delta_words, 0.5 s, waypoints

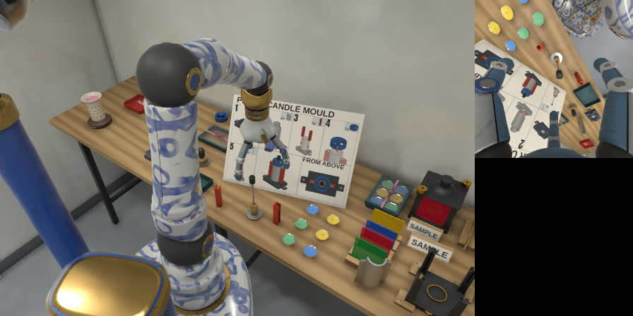R 22 648 747, 0 100 0, -97 0 24, 136, tips 0 -76 147, 66 38 147, -66 38 147. Base. Camera 885, -3 65 76, 100 5 0

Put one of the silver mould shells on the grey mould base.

R right 56 down 17 near 51 tipaway 1 cw 27 close 36t500515499i481489499m519489499
